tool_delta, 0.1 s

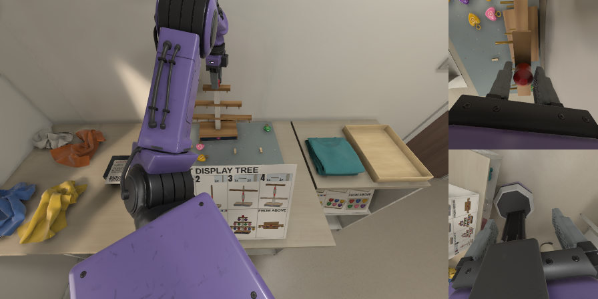R 378 318 -44, 0 100 0, 54 0 -84, 94. L -32 404 677, 0 100 0, 25 0 97, 37. Base. Head 57 52. Camera 709, 0 78 62, 100 0 0

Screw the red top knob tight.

R500500500 L500500500500500430500 B500500500
